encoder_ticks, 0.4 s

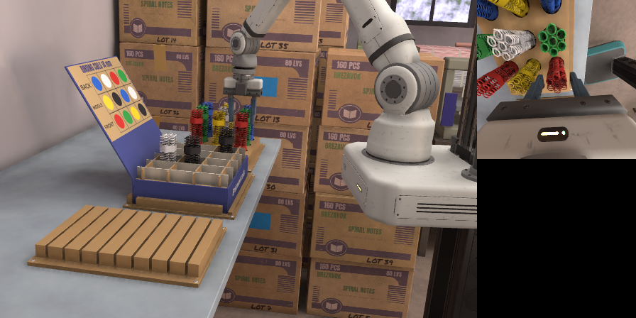R joints 46 33 106 0 41 54, 422 -372 123, 0 1 -100, -98 18 0, 53. Torso joints 544. Base. Camera 458 1178 447, -2 -96 -28, -100 1 4
2570,2424,3257,2053,2514,2663,53,544,0,0,2048

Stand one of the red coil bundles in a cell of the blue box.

2570,2430,3261,2053,2505,2663,36,544,0,0,2048
